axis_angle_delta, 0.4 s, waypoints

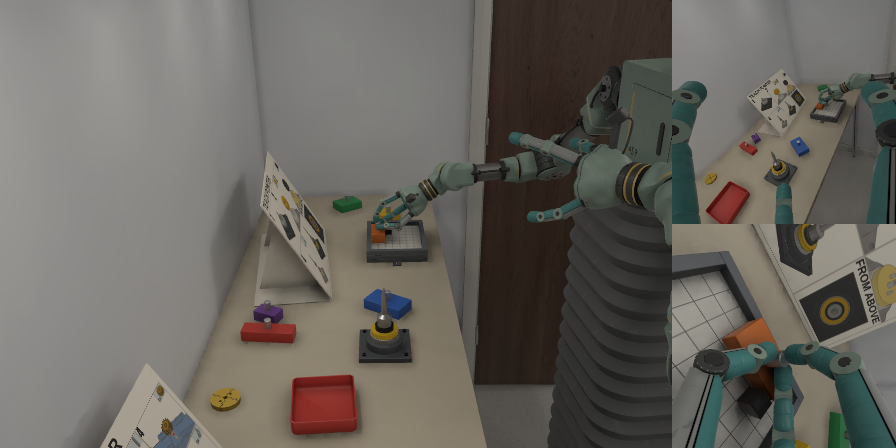R 576 -489 72, 85 3 -52, 30 -85 44, 11, tips 0 -16 146, 9 4 144, -13 7 146. L 382 205 457, 49 -87 -10, -82 -50 27, 142, tips 0 82 147, 71 -41 147, -71 -41 147. Base. Camera 749 1150 799, -3 -91 -40, -100 5 -5

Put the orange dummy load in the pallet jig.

right position: 0.1 0.0 -0.3; gripper: 0.0; thumb: -0.1 0.6 -0.3; index: 0.0 -0.1 0.0; middle: 0.5 -0.6 -0.4
left position: 0.0 0.0 0.0; rotation: -0.38 -0.92 -0.11 0.1
base: 0.0 0.0 0.0
